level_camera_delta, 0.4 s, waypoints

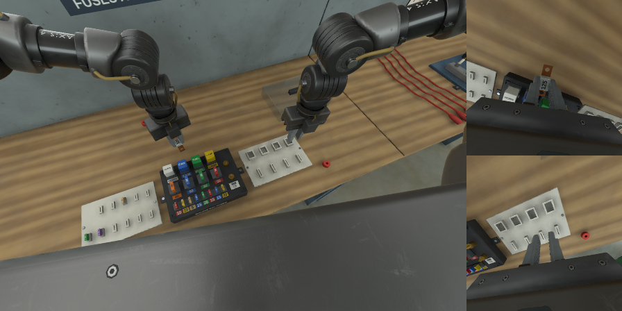R 194 485 336, 0 100 0, 97 0 23, 18. L -183 509 333, 0 100 0, 84 0 54, 18. Base. Camera 602, 0 88 48, 100 0 0

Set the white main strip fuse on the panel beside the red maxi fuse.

R500500500 L639479433500518500482 B500500500
